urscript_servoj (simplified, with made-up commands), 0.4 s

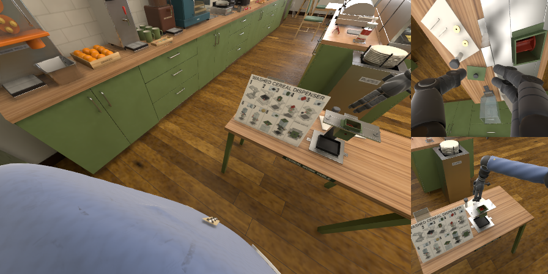R joints 110 29 -119 64 -63 31 -30, 1026 -255 239, 14 26 -96, -94 34 -4, 56, tips 0 -39 177, 15 39 178, -15 39 178. Torso joints 635. Base. Camera 119 39 684, 50 37 -78, 59 -81 -1
servoj([1.9121, 0.5031, -2.0809, 1.1178, -1.0954, 0.5346, -0.5165])
rq_move(162)
set_thumb([0.000, -0.039, 0.177])
set_index([0.015, 0.039, 0.178])
set_middle([-0.015, 0.039, 0.178])
set_torso([0.635])
set_base([0.000, 0.000, 0.0000])

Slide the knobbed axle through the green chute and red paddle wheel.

servoj([1.7802, 0.3756, -2.0721, 0.7781, -1.0265, 0.6393, -0.5347])
set_base([0.000, 0.000, -0.0002])
